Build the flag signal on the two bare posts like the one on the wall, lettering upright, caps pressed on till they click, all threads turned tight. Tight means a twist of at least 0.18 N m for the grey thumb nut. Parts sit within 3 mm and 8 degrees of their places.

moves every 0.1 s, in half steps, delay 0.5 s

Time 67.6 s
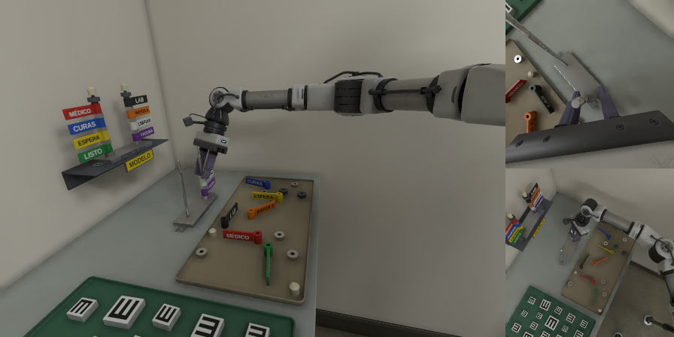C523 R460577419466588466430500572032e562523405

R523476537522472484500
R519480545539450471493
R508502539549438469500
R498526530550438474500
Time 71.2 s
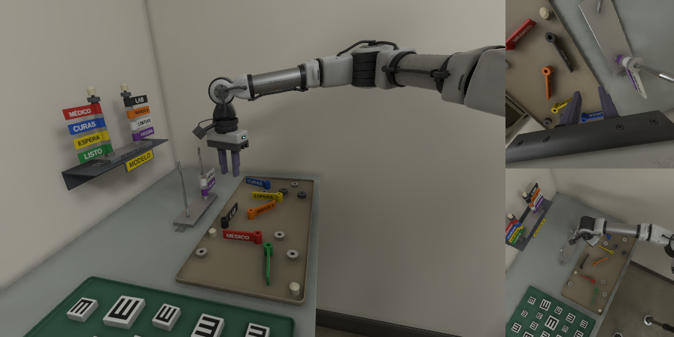C523 R484576411499600500416499555032e573506408

R500522498
R500512500
hold
hold
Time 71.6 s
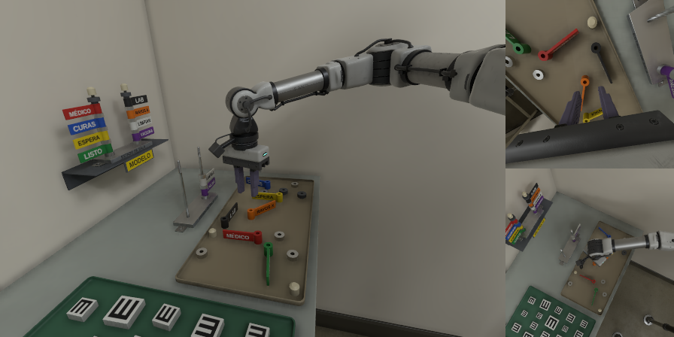C523 R496581392499600499416500555032e583506410

R498502500
R498514500
R500526500
R500532500
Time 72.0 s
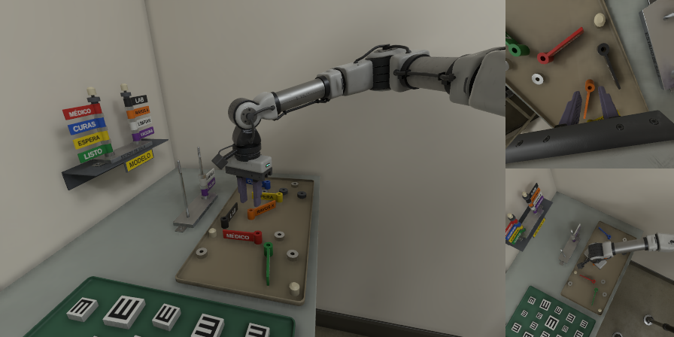C523 R497587391500600499416500555032e582509410

R500532500
R500524500
R498514500
hold
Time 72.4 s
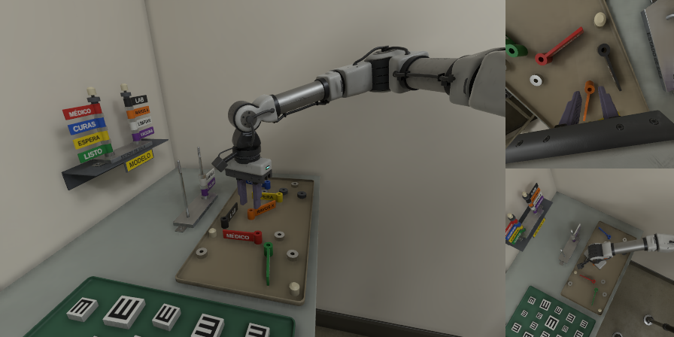C523 R497589391500600499416500555032e582510410

R500502498
hold
hold
R500500500500500500468
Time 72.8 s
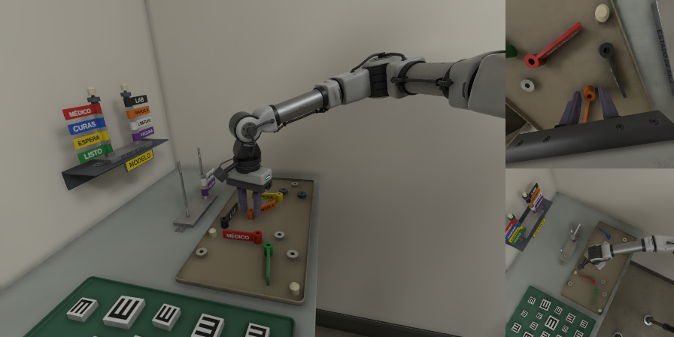C523 R497594391500600499416500555032e581513410

hold
hold
hold
hold
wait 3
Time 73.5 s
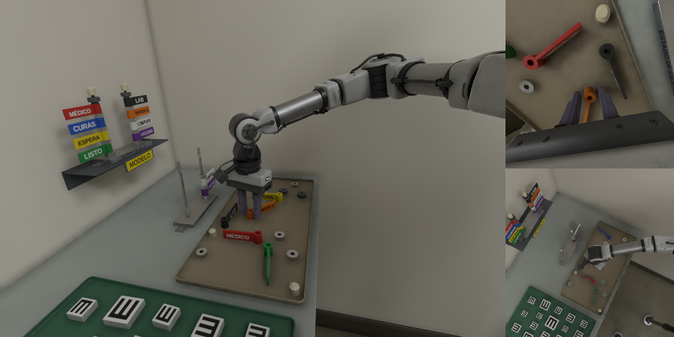C523 R496595390500600499416500555032e581513410

R500482502
R499460504500498500500
R490430510500494500500
R476410519500486500500
R454404535500474500500
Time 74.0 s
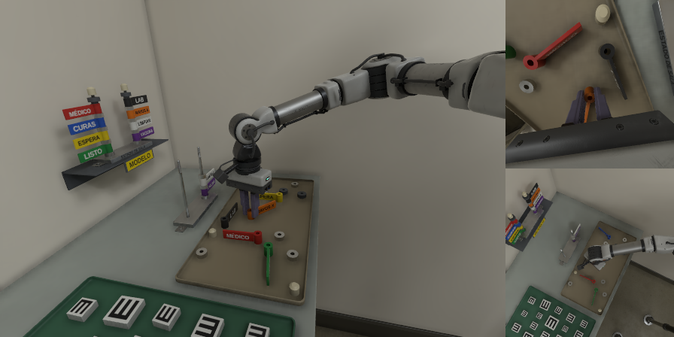C523 R496595390500600499416500555018e581513410

R437406548500464500500
R427408556500460500500
R424412560500458500500
R424412562502456500500
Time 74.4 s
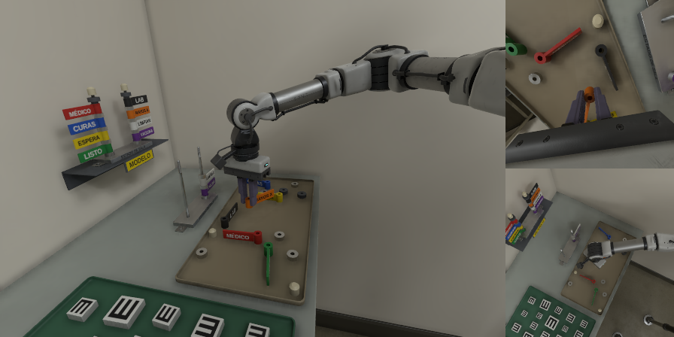C523 R495584392499600499414500552018e581509410

R424414562502456500500
R424426560502456500500
R431448555502460500500
R456488536502474500500
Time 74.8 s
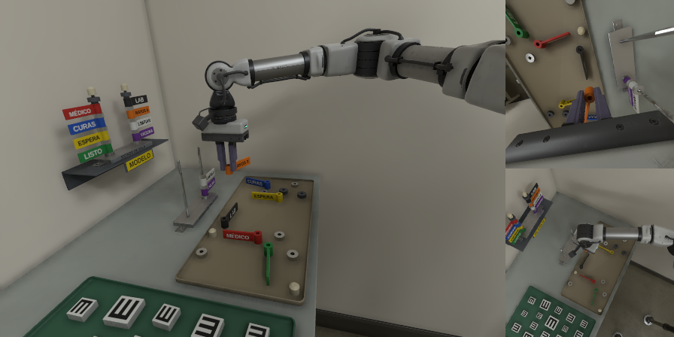C523 R479562405500600498403500523018e569500406

R482524517
R497532505502498500500
R500522502
hold
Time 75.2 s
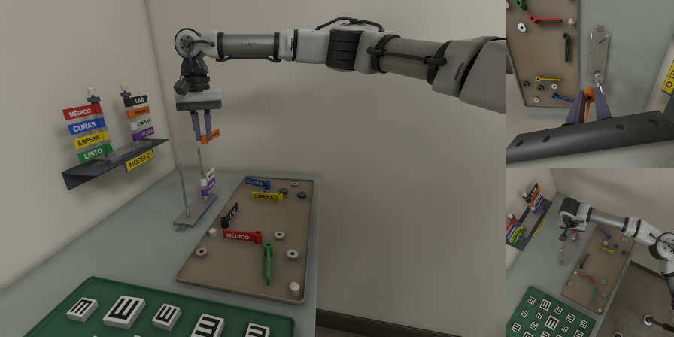C523 R465547416500600498400499495018e555497400

R500504500
hold
hold
hold
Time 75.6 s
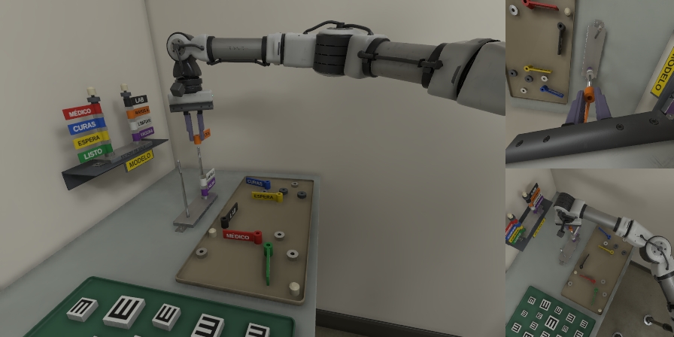C523 R461550419499600499401499487018e547498396

hold
R500504500
R500508500
R500510500
R500510500
R500512500
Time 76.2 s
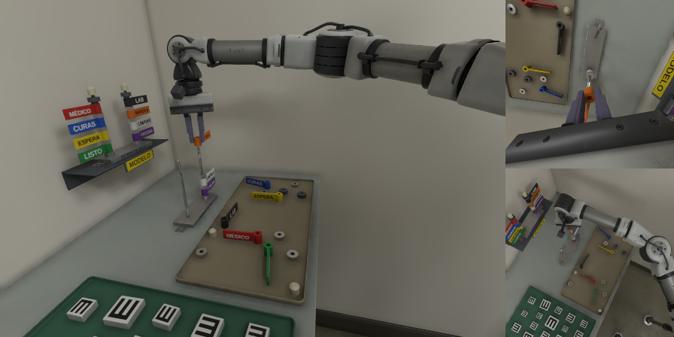C523 R461551420499600499401499487018e547499396

R500512500
R500512500
R500510500
R500510500
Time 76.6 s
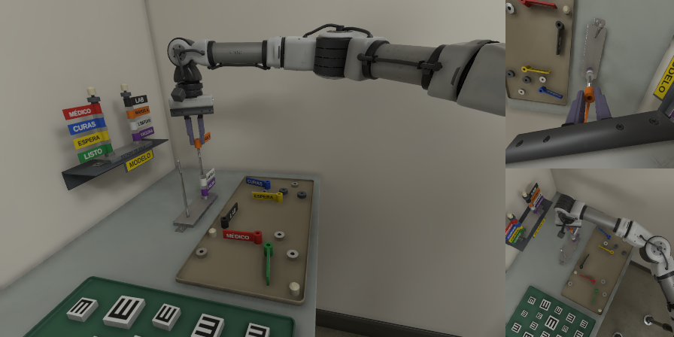C523 R461553420499600499401499487018e547500396

R500510500
R500512500
R500512500
R500510500
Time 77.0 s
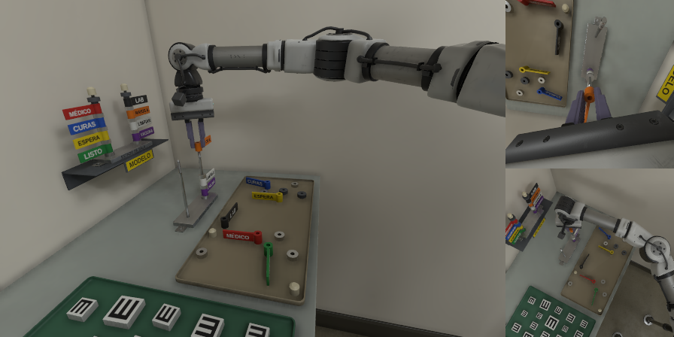C523 R461555420499600499401499487018e547501396

R500510500
R500510500
R500510500
R500508498
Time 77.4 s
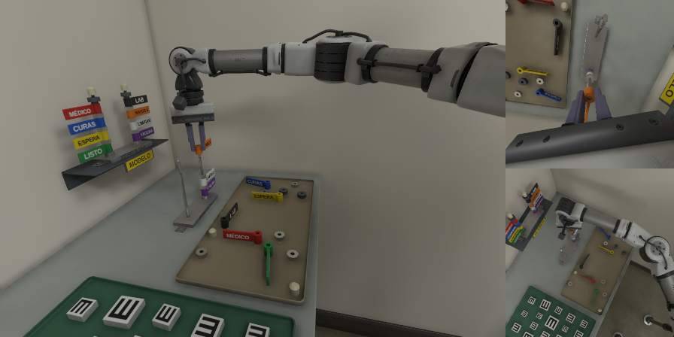C523 R461557419499600499401499487018e548502397

R501506496
R502502500
R504502503
R500502502
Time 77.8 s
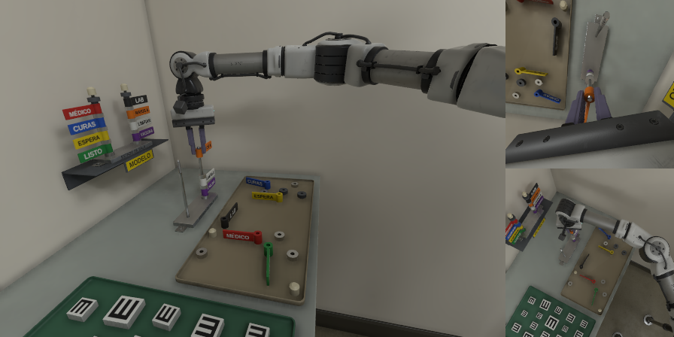C523 R461560419499600499401499487018e548503397

R496502499
R498504500
R502504500
hold
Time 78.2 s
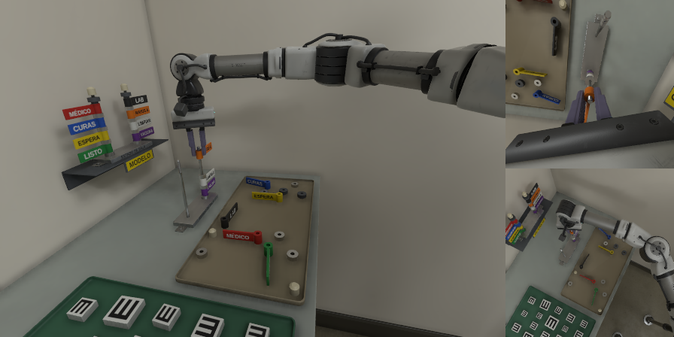C523 R461561419499600499401499487018e548504397

hold
R500518500500498500500
R500536502
R500548502
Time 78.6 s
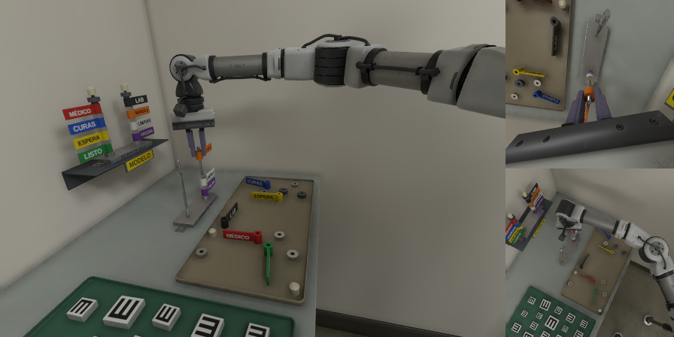C523 R461561419499600499401499487018e547504397

R500550500
R500542500
R500526500
R500514500
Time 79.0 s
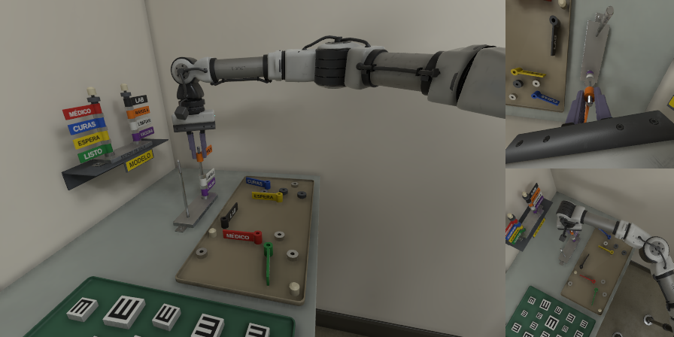C523 R461564419499600499401499486018e548505397

R500512500
hold
hold
R500506502
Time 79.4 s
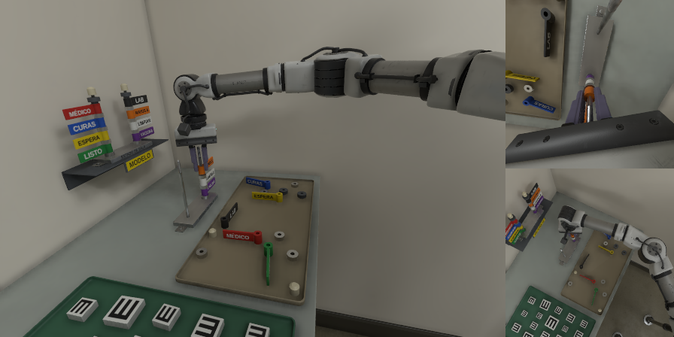C523 R461573419499600499401499486018e548510398

R500502502500500500512
R500500500
hold
hold
hold
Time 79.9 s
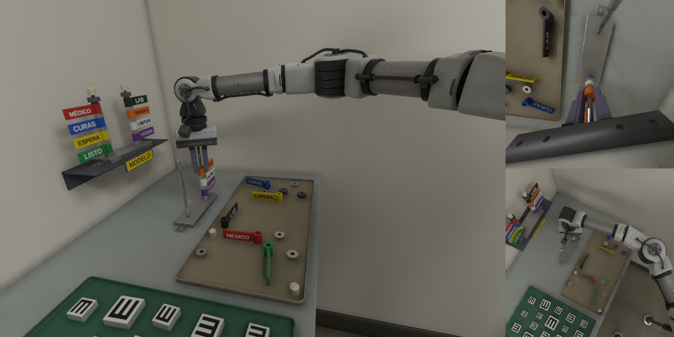C523 R461574419499600499401499486018e548510398

hold
hold
hold
R502490490
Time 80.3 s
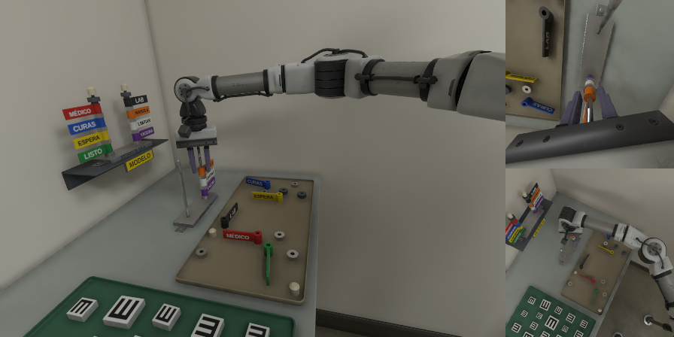C523 R461574419499600499401499486030e548510398

R507476477
R523458460500502500500
R545448450500506500508
R577464465500510500500
R602490489498514500500
R609524516498516500500
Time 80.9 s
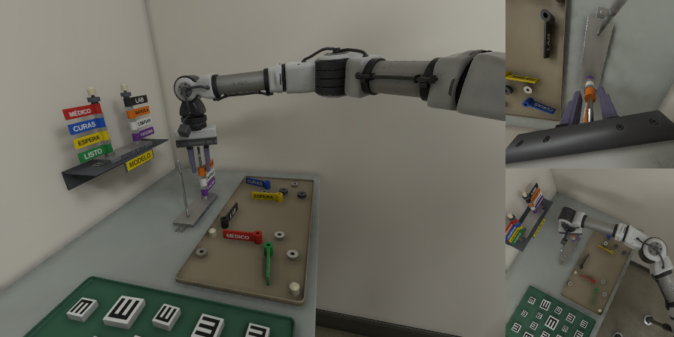C523 R461573418499600499401499486030e548510398

R603546536498516500500
R599558545498516498500
R594560548498514498500
R583562544498512500500
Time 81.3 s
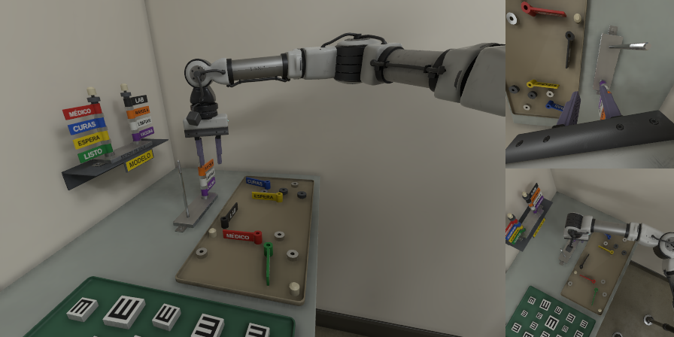C523 R473564410499600500400499492038e560503403

R566560534500510500500
R541552521500506500500
R515540507
R504528503
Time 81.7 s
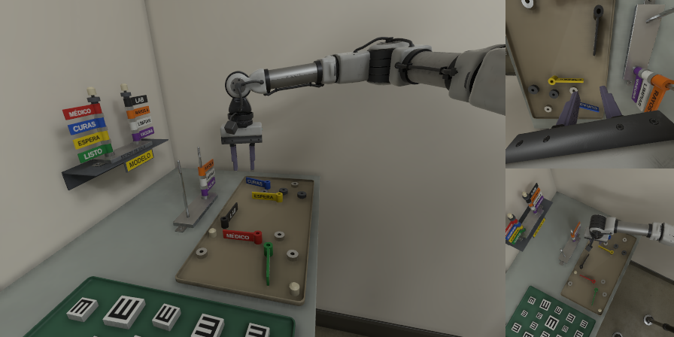C523 R495574417499600499400499503038e582505410

R500514500
R500506500
hold
hold
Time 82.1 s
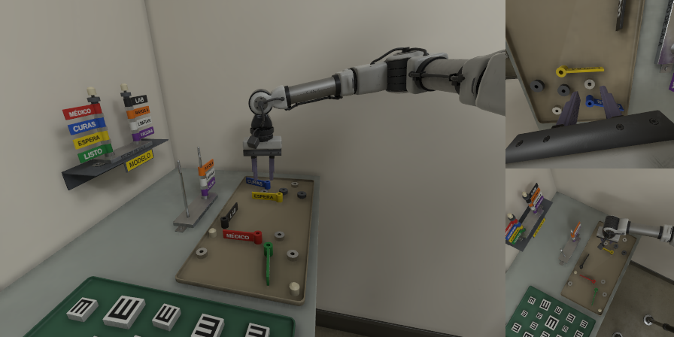C523 R507586424498600499400499510038e595511411

hold
R500514500
R498528500
R498536498
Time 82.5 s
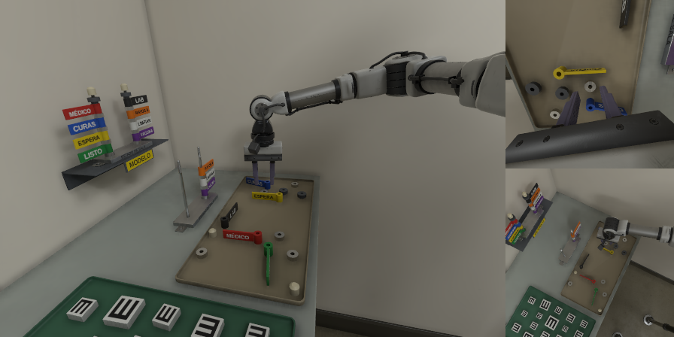C523 R507589424498600499400499510038e595513411

R498532500
R500522500
R500514500
R500508500
hold
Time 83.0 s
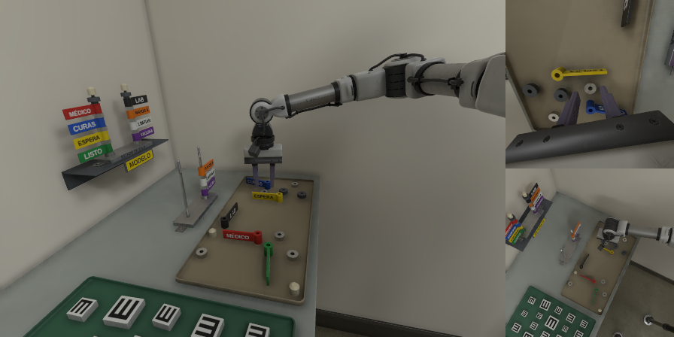C523 R507592424499600499400499510038e594515411

hold
hold
R500498500500500498462
hold
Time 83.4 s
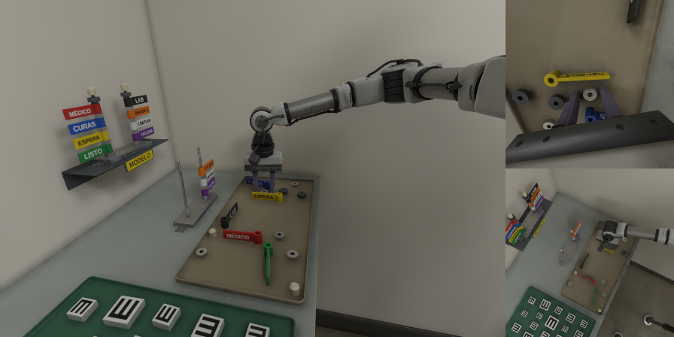C523 R507597424499600499400499510038e594517411

hold
hold
hold
hold
hold
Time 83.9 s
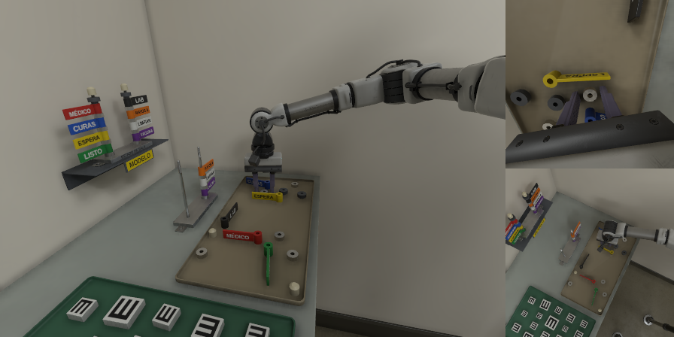C523 R507597424499600499400499510038e593517411

hold
hold
hold
R500482500
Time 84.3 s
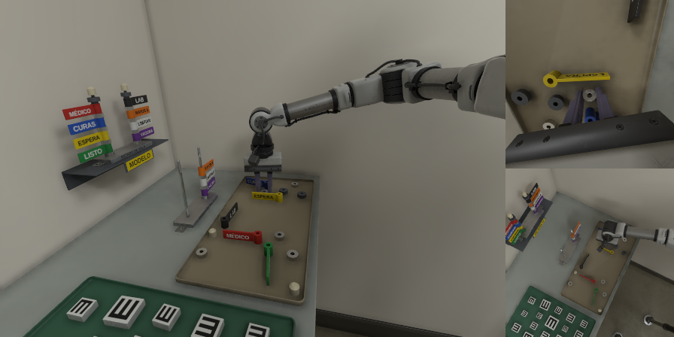C523 R507597424499600499400499510023e593517411

R498460500
R486432497500504502500
R473410494500508500500
R449400489500512500500
R428402485500516500500
R414406482500520500500
R410406483500520500500
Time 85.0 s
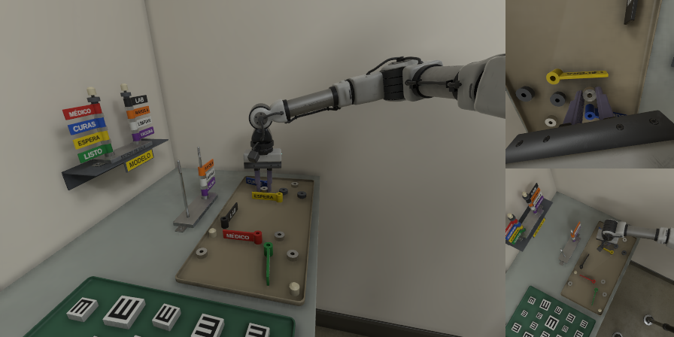C523 R507593424499600499400499510023e593515411

R408408483500520500500
R407412485500522500500
R403436494502522500500
R403466506502518500500
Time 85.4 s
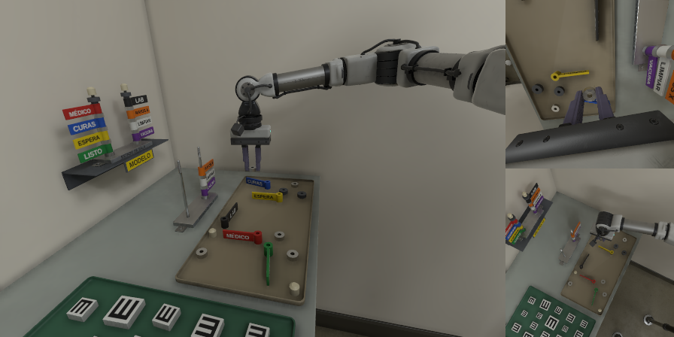C523 R497573421499600499402499518023e585505410

R427498509502512500500
R457520509502508500500
R484524509
R497518504
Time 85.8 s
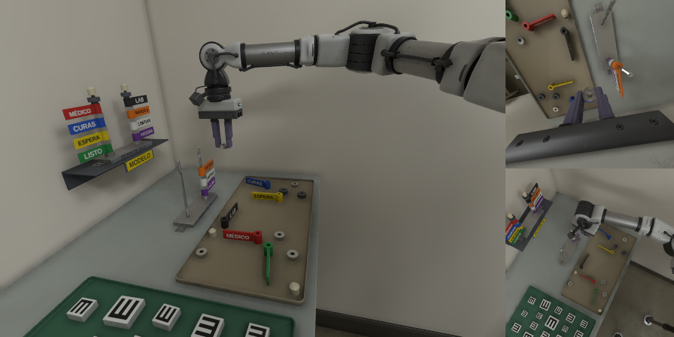C523 R477553418500600498406500533023e565497404

R500510500
R500504500
hold
hold
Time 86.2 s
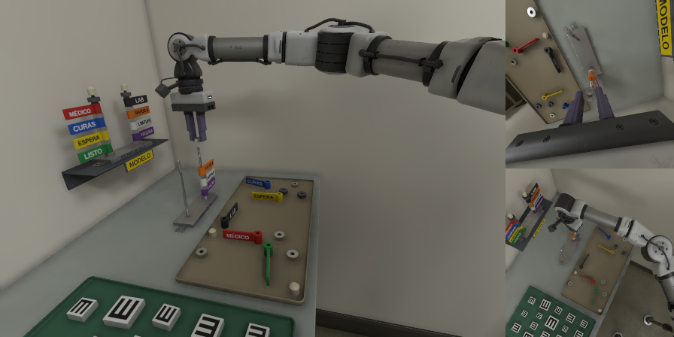C523 R461551419500600499410500543023e547498396

hold
R500502500
R500508500
R500512500
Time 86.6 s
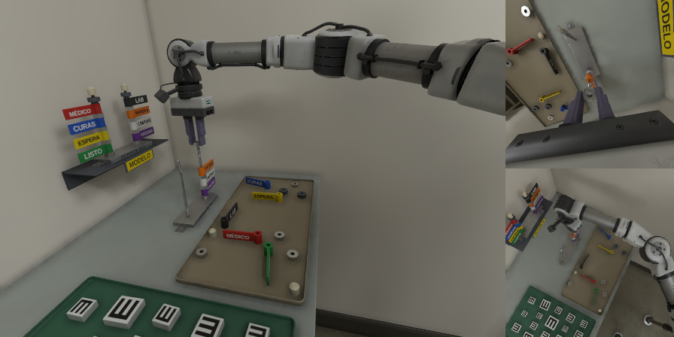C523 R460553420500600500410500543023e547499396

R500512500
R500510500
R500510500
R500510500
R500512500
R500512500
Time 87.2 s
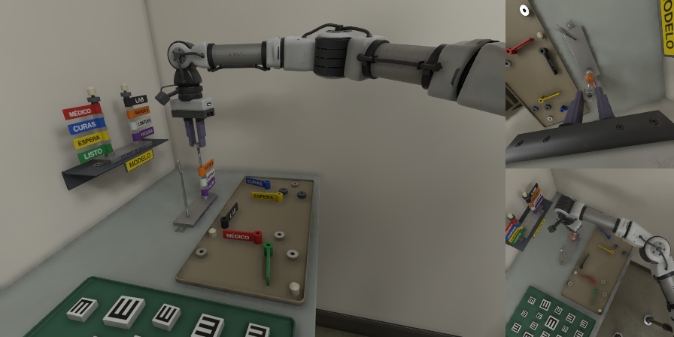C523 R460554420500600499410500543023e547500396

R500512500
R500510500
R500510500
R500510502
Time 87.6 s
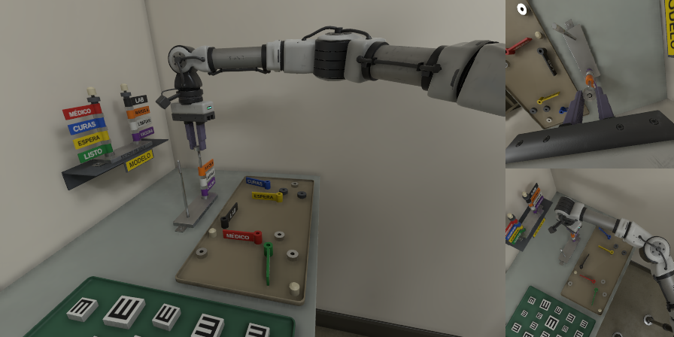C523 R460557420500600499410500543023e547501396

R500512502
R500512500
R500510500
R502508500
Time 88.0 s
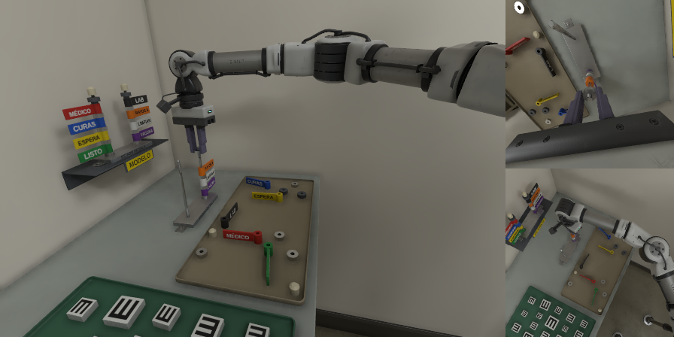C523 R460559420500600499410500543023e547502396

R504506503
R502504502
R496502499
R496502499500500500500
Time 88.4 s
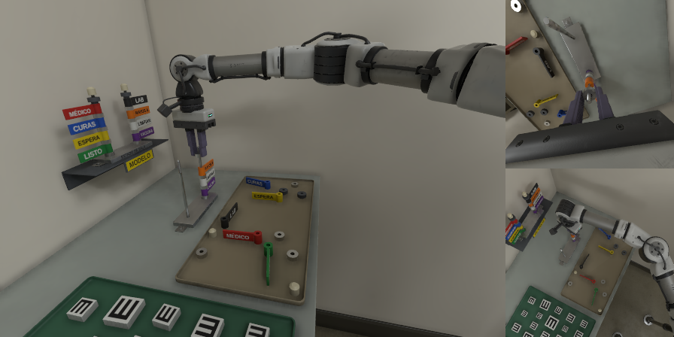C523 R460562420500600499410500543023e547503397

R502502500
R506502501
R502504500
R498504500
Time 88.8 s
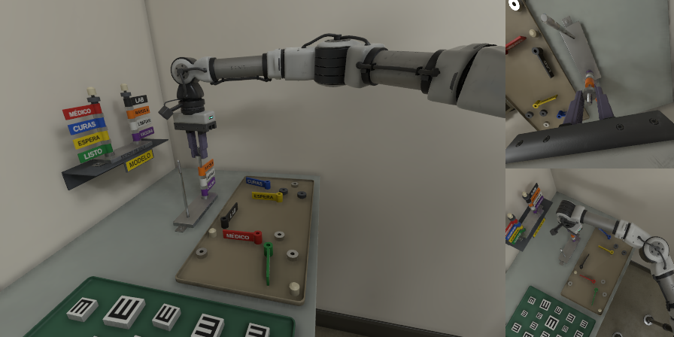C523 R461563420499600499410500543023e547504397

R498504500
hold
hold
R500514500
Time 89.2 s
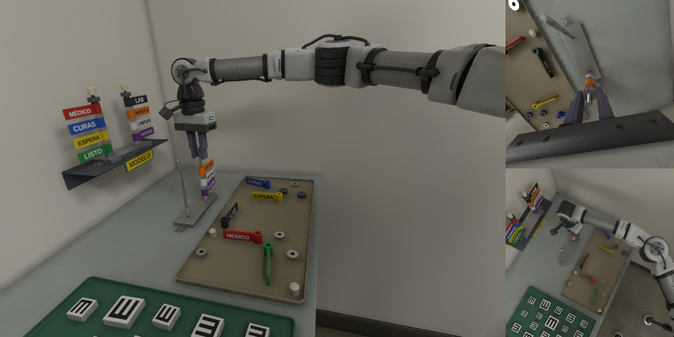C523 R461563420499600499410500543023e548504397

R500528502
R500530502
R500522502
R500518502
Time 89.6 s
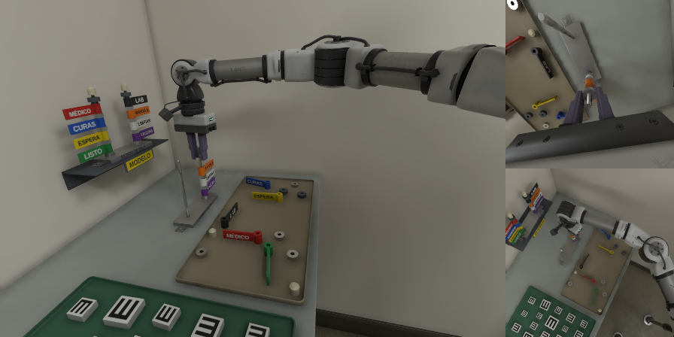C523 R461564420500600499410500543023e547504397

R500516502
hold
hold
R500504502
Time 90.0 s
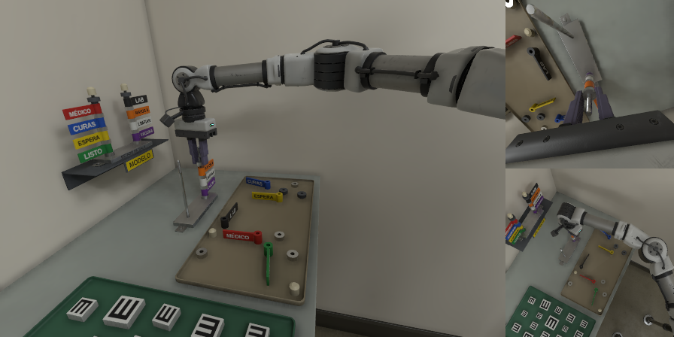C523 R461568420500600499410500543023e547507397

R500500502500500500510
R500498502
hold
hold
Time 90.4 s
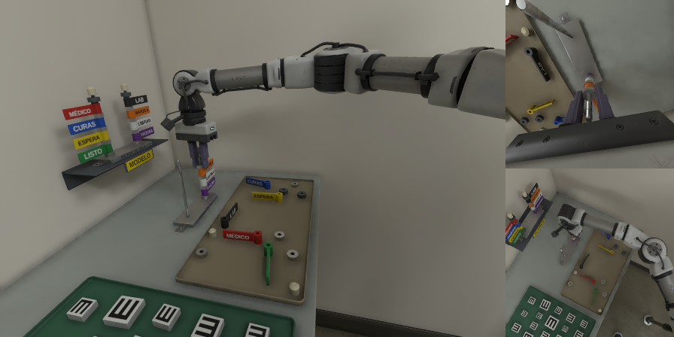C523 R461570420499600499410500543023e547508397

hold
hold
hold
hold
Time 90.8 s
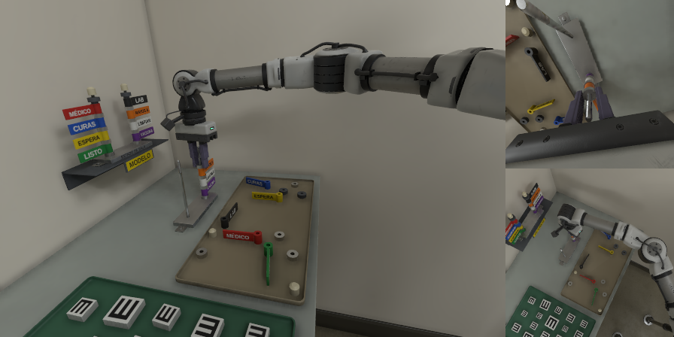C523 R461570420499600499410500543023e547508397

R496490489
R495480476
R498476449500498500500
R512480425500496500500
R532504413500492500500
R553532413500492500500
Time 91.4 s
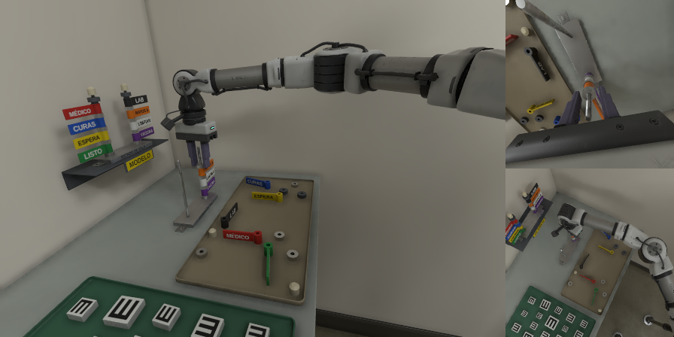C523 R460570420499600499410500543033e547507397

R565548413498492500500
R565552415498490500500
R556556426498492500500
R545556442498494500500e524526511
